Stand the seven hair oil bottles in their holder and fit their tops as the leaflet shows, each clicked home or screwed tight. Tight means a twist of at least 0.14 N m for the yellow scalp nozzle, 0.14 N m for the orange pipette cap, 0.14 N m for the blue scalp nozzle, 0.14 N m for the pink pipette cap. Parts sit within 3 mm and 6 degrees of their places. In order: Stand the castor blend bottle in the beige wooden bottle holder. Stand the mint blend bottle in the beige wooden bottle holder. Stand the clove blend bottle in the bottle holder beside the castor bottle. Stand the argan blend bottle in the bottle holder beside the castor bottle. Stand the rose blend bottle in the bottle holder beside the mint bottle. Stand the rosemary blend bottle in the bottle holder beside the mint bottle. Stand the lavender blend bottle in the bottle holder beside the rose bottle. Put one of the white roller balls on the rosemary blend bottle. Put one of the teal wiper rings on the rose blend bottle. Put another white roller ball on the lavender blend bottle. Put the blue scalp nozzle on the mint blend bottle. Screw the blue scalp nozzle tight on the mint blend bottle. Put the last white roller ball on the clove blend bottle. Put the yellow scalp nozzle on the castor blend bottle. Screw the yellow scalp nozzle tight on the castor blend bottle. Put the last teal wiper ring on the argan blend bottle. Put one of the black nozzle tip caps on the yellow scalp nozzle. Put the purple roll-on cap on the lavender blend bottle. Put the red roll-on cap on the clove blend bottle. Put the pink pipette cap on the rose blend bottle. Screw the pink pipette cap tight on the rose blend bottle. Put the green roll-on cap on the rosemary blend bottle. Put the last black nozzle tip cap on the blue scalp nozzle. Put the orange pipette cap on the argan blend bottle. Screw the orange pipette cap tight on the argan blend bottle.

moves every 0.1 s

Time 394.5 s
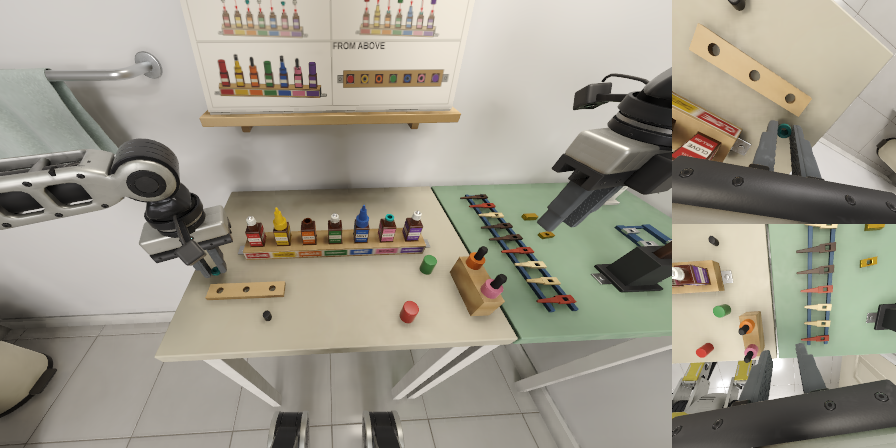C545 R580557306500600500597500523029e627518254 L444590308500600500410500456017e382531269 E500545

L529478501500465500500e516489522
L535477502499459499500e520490526
L537476504497458497500e522489525
L539475508496461493500
L540475512495465490500
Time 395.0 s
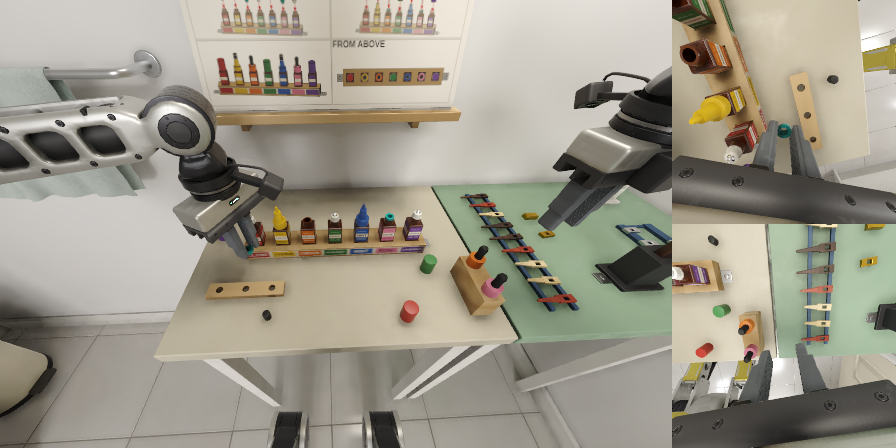C545 R580556306500600500597500523029e627518253 L464577311508600497464500407017e393525282 E500545

L540475516496469487500
L539478520497472486500
L537487525499478488500
L533497528500485491500
L524504524500492495500
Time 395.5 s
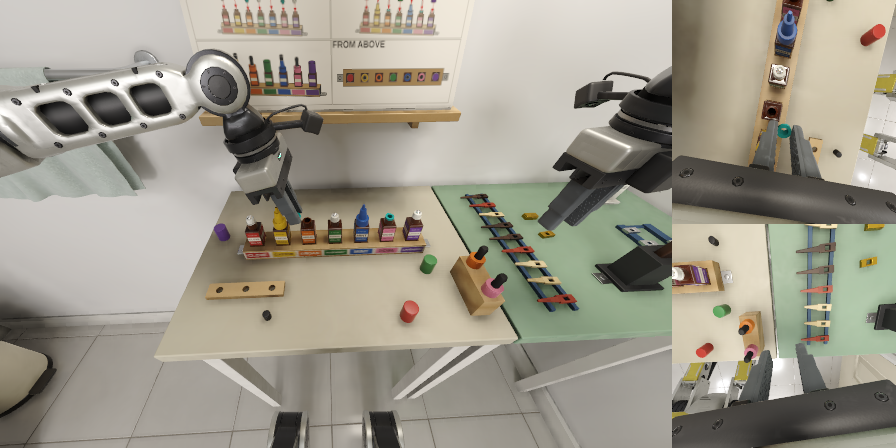C545 R580556306500600500597500523029e627518253 L484569324529596501504499400017e403524291 E500545

L514506518
L506505510501499500500
hold
hold
hold
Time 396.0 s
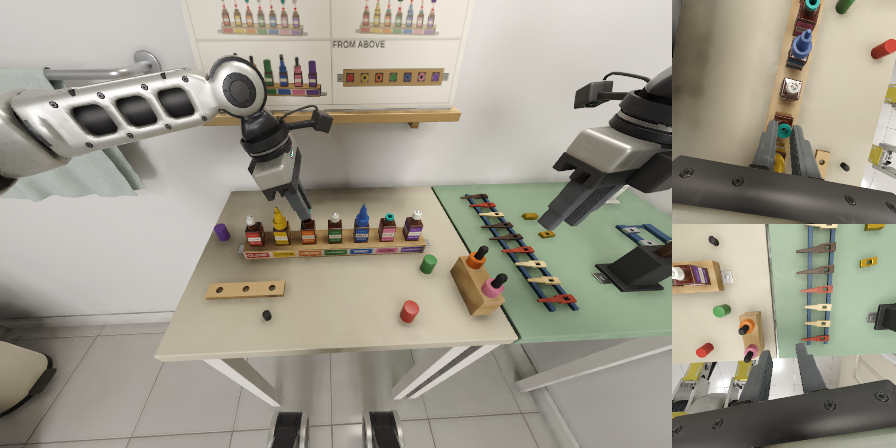C545 R580556306500600500597500523029e627518254 L486571327529596502506500400017e407525293 E500545

L500504500
L500508499e500500500
L500507499
L499504500
L498502500
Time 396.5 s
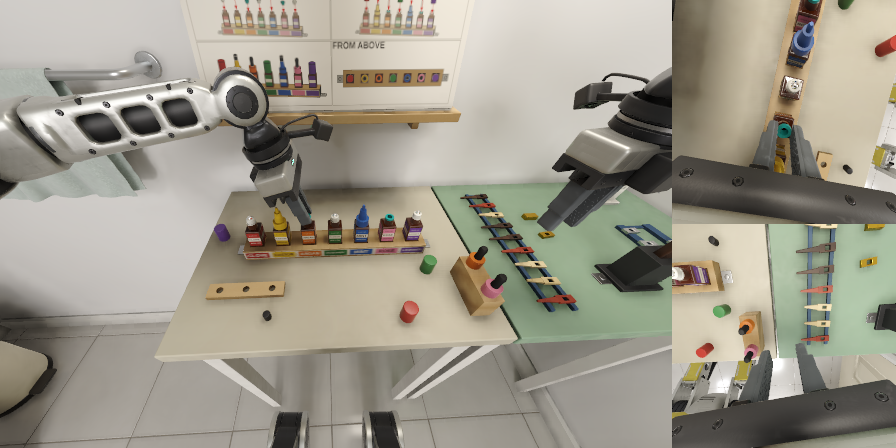C545 R580557306500600500597500523029e627518253 L486574327529596502506500400017e406526293 E500545

L497501500
L497500500
L498500500500500501500
L499501500499500508500
L501501500499500516500
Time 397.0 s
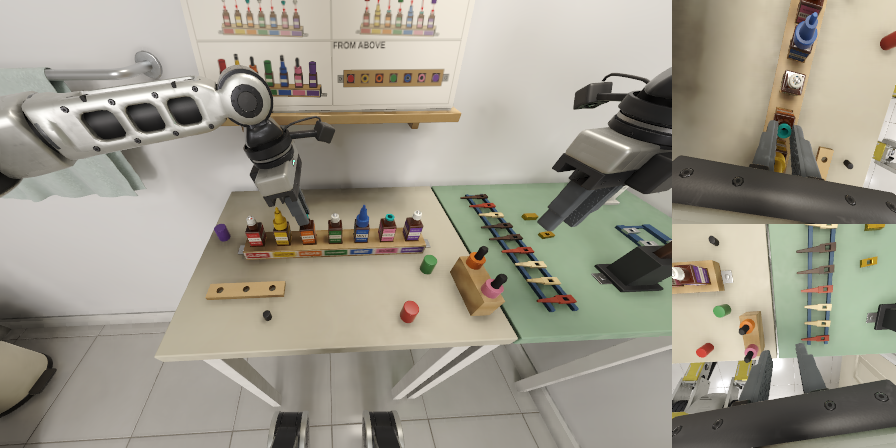C545 R580557306500600500597500523029e627518253 L485574327521598501506500400017e408525294 E500545

L503502500499500519500
L503503500500500518500
L502505500500500511500
L501507500500500504500
L499506500
